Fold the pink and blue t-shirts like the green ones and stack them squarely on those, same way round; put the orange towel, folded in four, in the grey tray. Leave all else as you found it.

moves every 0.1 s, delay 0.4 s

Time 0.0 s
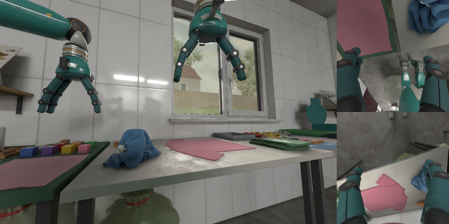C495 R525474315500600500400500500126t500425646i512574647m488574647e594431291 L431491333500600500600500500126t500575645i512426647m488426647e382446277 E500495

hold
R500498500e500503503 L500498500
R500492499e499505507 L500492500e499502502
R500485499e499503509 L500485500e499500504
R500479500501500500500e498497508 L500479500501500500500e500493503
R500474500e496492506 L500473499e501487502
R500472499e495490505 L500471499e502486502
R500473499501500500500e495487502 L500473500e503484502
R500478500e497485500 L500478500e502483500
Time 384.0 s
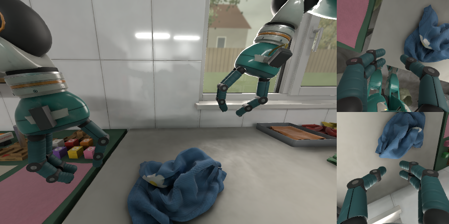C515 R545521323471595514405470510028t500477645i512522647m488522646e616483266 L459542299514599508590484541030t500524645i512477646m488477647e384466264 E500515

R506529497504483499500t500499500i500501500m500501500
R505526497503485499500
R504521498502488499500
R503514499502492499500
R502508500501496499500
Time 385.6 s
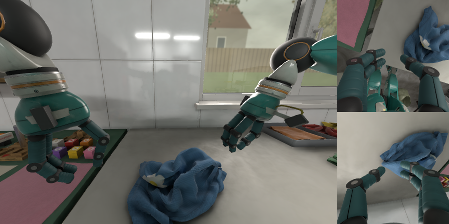C515 R550544322470595508412475461031t500475645i512523647m488523647e618494262 L459542299514599509587484547030t500524645i512477646m488477647e384466265 E500515

R496495508503492497500 L504499499498481499500
R496496508503491497500 L504499499498481499500
R497496507503491497500 L504499500498481499500
R496495507503491498500 L504499500497481499500
R496495507503492498500 L504499500497481499500
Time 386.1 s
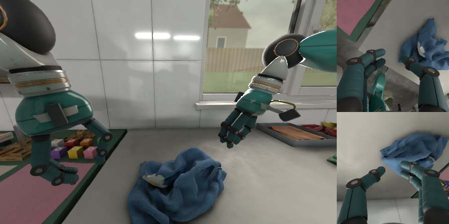C515 R548542325473596509417482447031t500475645i512523647m488523647e614493266 L461541298513599510567484573030t500524645i512477646m488477647e385466266 E500515

R497496507503492497500 L504499499498480499500
R497495508503491497500 L504498500498480499500e504497503
R496495508503491497500 L504498500498481499500e504497504
R496496507503492497500 L504499500498481499500e504499504
R496497506503492497500 L504500499498481499500e504501504
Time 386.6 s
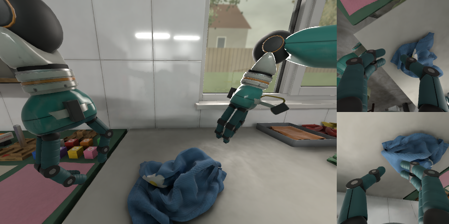C515 R546539329476597510425488435031t500475645i512523647m488523647e611491269 L463541298511599509539487591030t500524645i512477646m488477647e387467268 E500515

R496495507504491497500 L504498500498481499500e504499503
R496497507503491497500 L504500499498481499500
R496498507503492498500 L504500499498481499500
R495498506503492498500 L504500499498481499500
R495498506503491497500 L504500500498481499500
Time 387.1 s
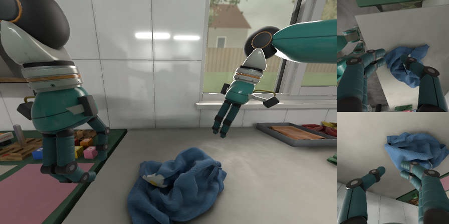C515 R544537333480597512438497422031t500475645i512523647m488523647e607489273 L465540298510599509500491600030t500524645i512477646m488477647e390466270 E500515

R494499506503491497500 L505500500498481499500
R494500507502492498500 L507502499498481499500
R493501507501492498500 L508503499498481499500
R492502507500492498500 L509505499498481500500
R491504507500492499500 L509506498499481500500
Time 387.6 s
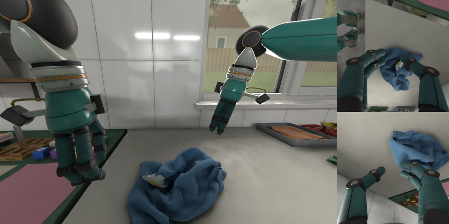C515 R542536337483598513451503413031t500475645i512523647m488523647e603488275 L468540297508599509465495593030t500524645i512477646m488477647e392467272 E500515

R491505506500492499500 L509506498499481500500
R491505506501492498500 L508506498498481500500e510502507
R490506506501492498500 L508506499498480500500
R490507506500492499500t500501500i500499500m500499500 L509506499499480500500
R491507506500492499500 L509507499499481500500
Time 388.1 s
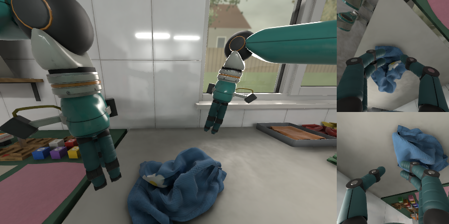C515 R538538340483598511464504407031t500475645i512523647m488523647e597488279 L472543297506599508437497577030t500524645i512477646m488477647e397470276 E500515

R491506506501492498500 L509507498498481500500
R490506506501492498500 L509506498498481500500
R490506506501492498500 L508506499498481500500
R490506506500492498500 L508506499499481500500
R490506506500492499500 L509506499499481500500
